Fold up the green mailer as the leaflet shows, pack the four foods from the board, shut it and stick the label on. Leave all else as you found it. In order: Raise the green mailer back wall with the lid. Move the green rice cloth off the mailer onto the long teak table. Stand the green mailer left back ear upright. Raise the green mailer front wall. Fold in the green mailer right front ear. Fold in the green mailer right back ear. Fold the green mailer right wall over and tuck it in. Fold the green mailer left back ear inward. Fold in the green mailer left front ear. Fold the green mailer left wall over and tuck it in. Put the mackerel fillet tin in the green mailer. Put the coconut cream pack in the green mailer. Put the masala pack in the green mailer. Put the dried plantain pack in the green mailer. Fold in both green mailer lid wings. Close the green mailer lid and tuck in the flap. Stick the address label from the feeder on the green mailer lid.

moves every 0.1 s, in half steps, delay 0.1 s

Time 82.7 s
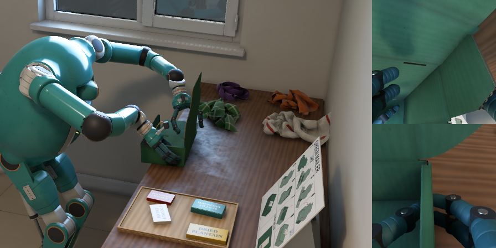C523 R510724685575563479482490402004t500481644i512503644m488501644e446668627 L523721754529572438595481523084t500551645i512450646m488451647e466679853

L507508540495534516500
L506506539495536516500
L504506535495538516500
L498506532495536516500
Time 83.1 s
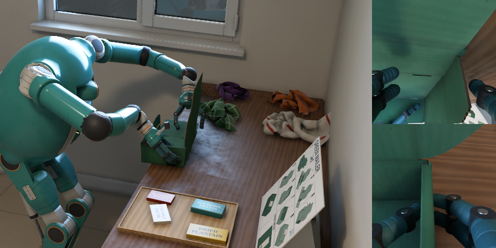C523 R510724685574565480482490402004t500481644i512503645m488502644e446668627 L523723762503573431600494498084t500551645i512450646m488451647e466678853

L470504517496522510500
L442500498
L440498476
L455496455
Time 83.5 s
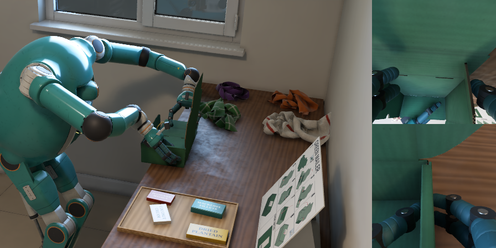C523 R510724685574565480482490402004t500481644i512503645m488502644e446668627 L515723765490571430599499485084t500552645i512450646m488451647e466680853

L468496439
L475496427499502502500t500499500
L484494414
L491492409
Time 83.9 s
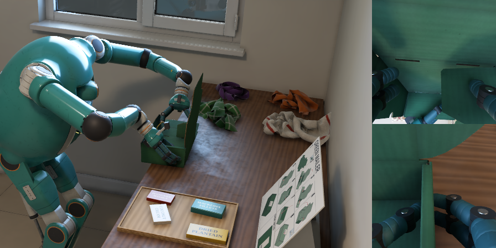C523 R510724685574565480482490402004t500482644i512503645m488502644e446668627 L508723750489571430599500484084t500552645i512450646m488451647e467681851

L505494432t500499500
L517498466
L512500489
L505502503t500501500
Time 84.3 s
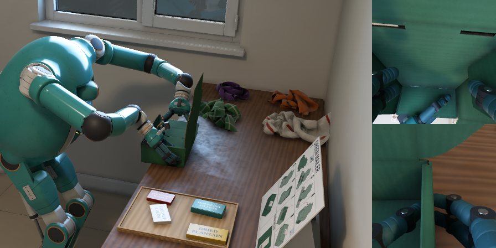C523 R510725685573565479482490402004t500482644i512503645m488502644e446668627 L509721738489570430599500484082t500550645i512450646m488451647e474683841

L503502533
L503500562
L502500575t500502500
L501502577
